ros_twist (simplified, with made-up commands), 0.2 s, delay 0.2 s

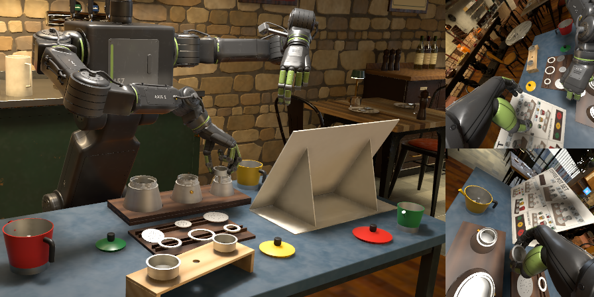R 359 136 118, 2 3 -100, 48 88 4, 32, tips 15 22 124, 24 69 125, 6 70 125, -10 41 63, -22 39 57. L 471 254 332, -1 0 -100, -64 77 1, 63, tips 15 -7 125, 24 -86 125, 7 -86 125, -10 -40 66, -22 -39 60. Base. Camera 1501 -795 567, -75 61 -26, 62 78 6

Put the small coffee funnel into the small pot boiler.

right_twist: {linear: {x: -0.093, y: 0.089, z: -0.037}, angular: {x: 0.03, y: -0.01, z: 0.22}}
right_gripper: {position: 0.017}
right_thumb: {thumb_x: 0.000, thumb_y: 0.000, thumb_z: 0.000}
right_index: {index_x: 0.000, index_y: 0.000, index_z: 0.000}
right_middle: {middle_x: 0.000, middle_y: 0.000, middle_z: 0.000}
right_ring: {ring_x: 0.000, ring_y: 0.000, ring_z: 0.000}
right_little: {little_x: 0.000, little_y: 0.000, little_z: 0.000}
left_twist: {linear: {x: 0.000, y: 0.000, z: 0.000}, angular: {x: 0.00, y: 0.00, z: 0.00}}
left_gripper: {position: 0.063}
left_thumb: {thumb_x: 0.000, thumb_y: 0.000, thumb_z: 0.000}
left_index: {index_x: 0.000, index_y: 0.000, index_z: 0.000}
left_middle: {middle_x: 0.000, middle_y: 0.000, middle_z: 0.000}
left_ring: {ring_x: 0.000, ring_y: 0.000, ring_z: 0.000}
left_little: {little_x: 0.000, little_y: 0.000, little_z: 0.000}
cmd_vel: {linear: {x: 0.000, y: 0.000}, angular: {z: 0.00}}
